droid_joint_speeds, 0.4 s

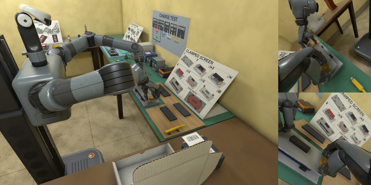R joints 108 59 -111 121 58 -57 97, 579 -61 852, 0 -2 -100, 100 1 0, 39, tips 17 19 124, 26 74 125, 6 75 124, -13 40 64. L joints 86 65 -82 91 133 -66 -66, 577 140 854, 1 1 -100, 16 99 1, 39, tips 17 -20 123, 26 -75 125, 6 -75 125, -13 -41 65. Torso joints 502. Base. Camera 228 -766 1398, 30 78 -55, 93 -36 0

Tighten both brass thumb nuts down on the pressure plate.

[0.17, 0.17, -0.26, -0.13, 0.71, 1.12, -1.95, 0.60, 0.000, 0.000, 0.000, 0.000, 0.000, 0.000, 0.000, 0.000, 0.000, 0.000, 0.000, 0.002, 0.46, 0.40, -0.71, 0.81, -0.84, 1.12, 1.97, 0.60, 0.000, 0.000, 0.000, 0.000, 0.000, 0.000, 0.000, 0.000, 0.000, 0.000, 0.000, 0.000, 0.001, 0.000, 0.000, 0.000]
